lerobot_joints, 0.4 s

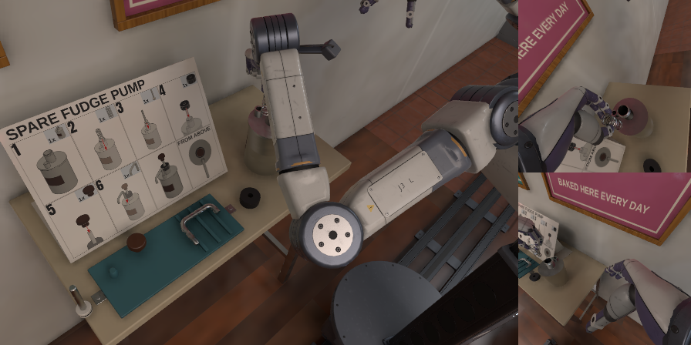R joints 83 9 -59 95 77 -79 54, 476 149 356, -33 32 -89, 80 60 -8, 96, tips 15 -12 123, 21 106 124, 4 106 125, -13 107 122, -28 104 102. L joints -37 63 66 118 93 -85 -13, 362 482 263, 0 -5 -100, -94 33 -2, 17, tips 15 -29 124, 24 -62 126, 6 -61 125, -10 -43 56, -22 -41 51. Torso joints 707. Base. Camera -247 801 796, 57 -31 -76, -34 -93 13
{"right_j1.pos": 82.5, "right_j2.pos": 9.0, "right_j3.pos": -59.4, "right_j4.pos": 94.7, "right_j5.pos": 76.7, "right_j6.pos": -79.5, "right_j7.pos": 54.3, "right_grip.pos": 100, "right_thumb_x.pos": 15.0, "right_thumb_y.pos": -12.0, "right_thumb_z.pos": 123.1, "right_index_x.pos": 21.1, "right_index_y.pos": 105.7, "right_index_z.pos": 124.2, "right_middle_x.pos": 4.0, "right_middle_y.pos": 106.3, "right_middle_z.pos": 125.3, "right_ring_x.pos": -12.5, "right_ring_y.pos": 106.7, "right_ring_z.pos": 121.6, "right_little_x.pos": -28.1, "right_little_y.pos": 104.4, "right_little_z.pos": 102.2, "left_j1.pos": -36.9, "left_j2.pos": 62.7, "left_j3.pos": 65.6, "left_j4.pos": 117.8, "left_j5.pos": 92.7, "left_j6.pos": -85.3, "left_j7.pos": -12.6, "left_grip.pos": 18, "left_thumb_x.pos": 14.6, "left_thumb_y.pos": -29.1, "left_thumb_z.pos": 124.3, "left_index_x.pos": 24.3, "left_index_y.pos": -61.8, "left_index_z.pos": 125.8, "left_middle_x.pos": 5.8, "left_middle_y.pos": -60.7, "left_middle_z.pos": 124.7, "left_ring_x.pos": -10.1, "left_ring_y.pos": -43.4, "left_ring_z.pos": 55.7, "left_little_x.pos": -21.8, "left_little_y.pos": -41.5, "left_little_z.pos": 50.7, "t1.pos": 706.7, "forward.pos": 0.0, "left.pos": 0.0, "turn_left.pos": 0.0}

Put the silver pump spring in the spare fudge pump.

{"right_j1.pos": 82.6, "right_j2.pos": 9.0, "right_j3.pos": -59.4, "right_j4.pos": 94.7, "right_j5.pos": 76.7, "right_j6.pos": -79.5, "right_j7.pos": 54.3, "right_grip.pos": 100, "right_thumb_x.pos": 14.9, "right_thumb_y.pos": -12.0, "right_thumb_z.pos": 123.1, "right_index_x.pos": 21.1, "right_index_y.pos": 105.6, "right_index_z.pos": 124.2, "right_middle_x.pos": 3.9, "right_middle_y.pos": 106.3, "right_middle_z.pos": 125.3, "right_ring_x.pos": -12.6, "right_ring_y.pos": 106.7, "right_ring_z.pos": 121.6, "right_little_x.pos": -28.1, "right_little_y.pos": 104.3, "right_little_z.pos": 102.2, "left_j1.pos": -37.5, "left_j2.pos": 68.1, "left_j3.pos": 60.5, "left_j4.pos": 117.1, "left_j5.pos": 97.0, "left_j6.pos": -79.7, "left_j7.pos": -14.7, "left_grip.pos": 3, "left_thumb_x.pos": 16.8, "left_thumb_y.pos": -41.2, "left_thumb_z.pos": 121.2, "left_index_x.pos": 22.6, "left_index_y.pos": -53.0, "left_index_z.pos": 123.1, "left_middle_x.pos": 5.6, "left_middle_y.pos": -57.4, "left_middle_z.pos": 123.9, "left_ring_x.pos": -10.2, "left_ring_y.pos": -43.7, "left_ring_z.pos": 55.5, "left_little_x.pos": -21.4, "left_little_y.pos": -41.5, "left_little_z.pos": 50.7, "t1.pos": 706.3, "forward.pos": 0.1, "left.pos": 0.0, "turn_left.pos": 0.0}
